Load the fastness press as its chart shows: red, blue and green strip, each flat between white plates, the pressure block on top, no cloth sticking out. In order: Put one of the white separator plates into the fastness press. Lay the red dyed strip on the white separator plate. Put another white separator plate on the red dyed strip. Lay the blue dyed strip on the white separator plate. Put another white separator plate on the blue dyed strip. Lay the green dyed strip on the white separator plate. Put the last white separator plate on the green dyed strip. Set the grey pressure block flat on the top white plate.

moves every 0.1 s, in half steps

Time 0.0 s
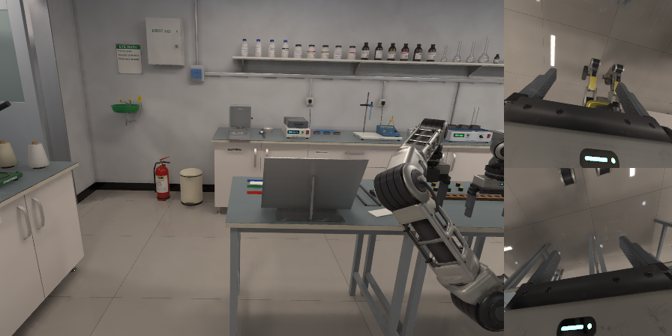C517 R685606472500600500400500501110e747563436 L617590455500600500600500499110e574556401

hold
B501500502
B502500506
B504500512
B507500518
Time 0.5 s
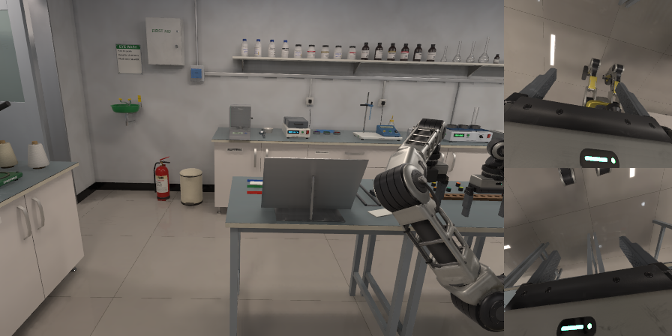C517 R683605473500600500400500499110e745563438 L615590454500600500600500502110e573556400

B509500524
B511500530
B513501535
R498500501 B515501541
L497500499 B517501546
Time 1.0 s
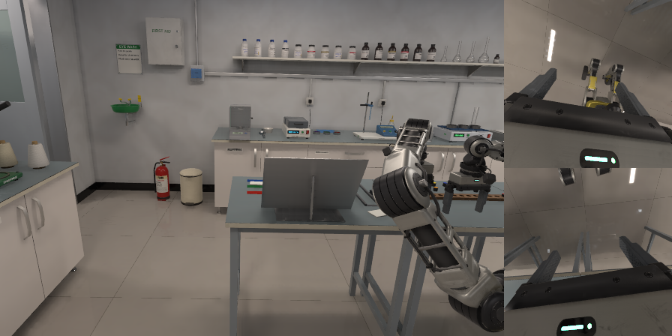C517 R668605480500600500401500486110e736563453 L604590453500600500599500515110e570556394

B519501551
B521501556
B522501560
B523501564
R499500498 B525501568
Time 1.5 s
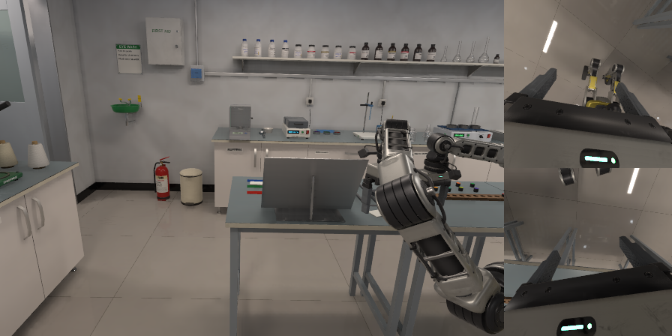C517 R643605488500600500407500464110e716563476 L587590447500600500593500537110e566556382

B526502572
B527502575
B528502578
B530502580
B530502581
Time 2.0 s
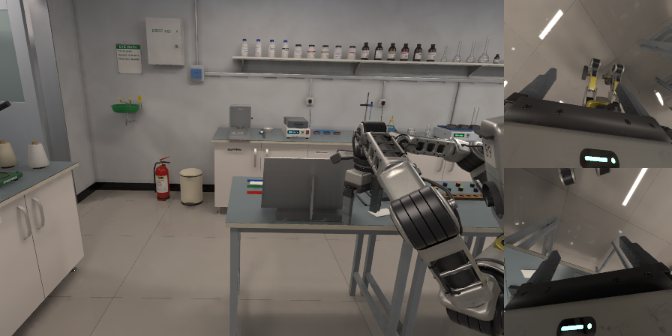C517 R609606489500600500421500438110e683563498 L567590433500600500578500562110e566557366

B531502583
B531503584
B531503585
B531503585
B531502585
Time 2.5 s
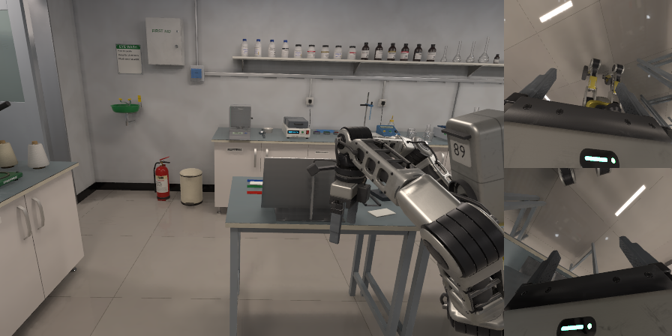C517 R572605479500600500445500417110e640563511 L550590413500600500555500584110e570557349

B531502585
B530502584
B530502582
B529502579
B529502577
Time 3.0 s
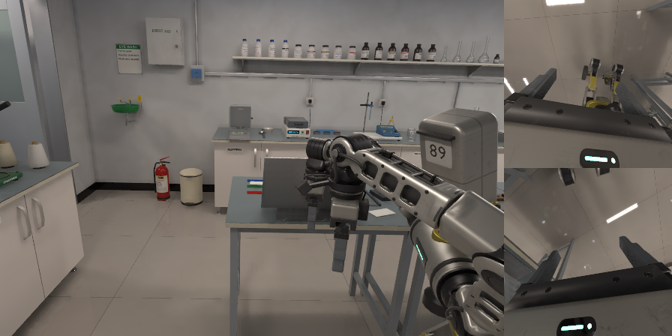C517 R542606458500600500473500404110e596563510 L541590389500600500526500596110e580557334

B528502575
B526502572
B525502568
B523502564
B522501560
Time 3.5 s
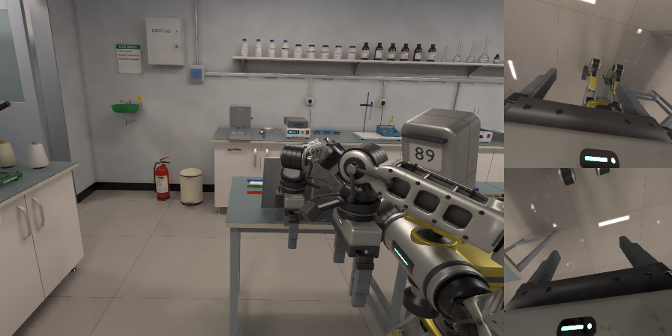C517 R522606434500600500499500400110e560563497 L539590367500600500500500600110e592556324

B520501556
B519501551
B517501546
B515500541
B513500536
